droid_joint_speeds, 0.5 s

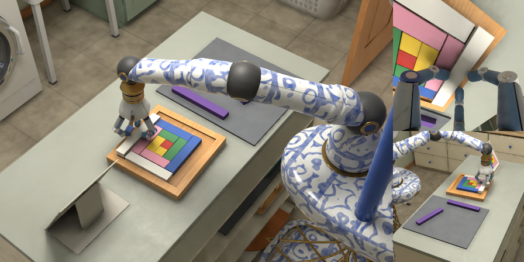R joints -45 63 -40 57 39 70 4, 610 281 46, 1 2 -100, 100 8 1, 35, tips 0 -26 133, 21 15 132, -21 14 132. Torso joints 532. Base. Camera -225 1037 1315, 41 -51 -75, -79 -62 -1

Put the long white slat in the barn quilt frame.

[0.00, 0.01, 0.01, -0.01, -0.01, 0.00, -0.01, 0.77, 0.000, 0.000, 0.000, 0.000, 0.000, 0.000, 0.000, 0.000, 0.000, 0.000, 0.000, 0.000, 0.000]
